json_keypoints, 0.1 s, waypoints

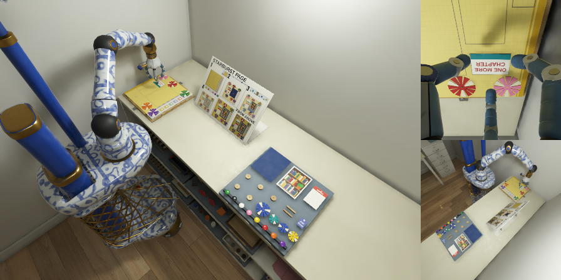R 512 343 69, 0 0 -100, 50 86 0, 64, tips 0 -40 147, 34 20 147, -35 20 146. Base. Camera -60 -779 983, 42 45 -79, 74 -68 0
{"arm": {"points": [512.0, 343.2, 188.7, 490.4, 306.4, 68.9, 532.8, 379.2, 68.5], "thumb": [0.0, -40.2, 146.9], "index": [34.3, 20.1, 146.7], "middle": [-34.9, 20.3, 146.5]}, "base": [0.0, 0.0, 0.000]}

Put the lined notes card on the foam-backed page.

{"arm": {"points": [512.4, 343.7, 188.4, 489.9, 306.8, 68.7, 533.4, 379.9, 68.2], "thumb": [0.0, -40.4, 146.9], "index": [34.0, 20.1, 146.7], "middle": [-35.5, 20.5, 146.5]}, "base": [0.0, -15.1, 0.000]}
